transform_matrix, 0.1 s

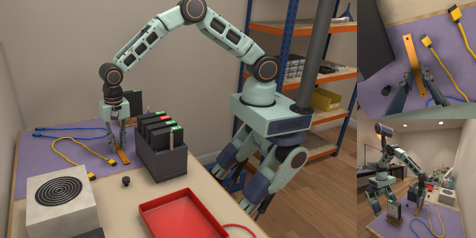R 615 -18 22, 0 -1 -100, 99 16 0, 21. Base. Camera 695 875 569, -30 -84 -44, -94 33 1
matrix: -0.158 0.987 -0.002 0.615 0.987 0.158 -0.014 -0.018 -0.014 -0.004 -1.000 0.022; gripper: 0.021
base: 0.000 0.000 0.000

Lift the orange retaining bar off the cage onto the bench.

matrix: -0.157 0.988 -0.002 0.615 0.987 0.157 -0.014 -0.018 -0.014 -0.004 -1.000 0.021; gripper: 0.045
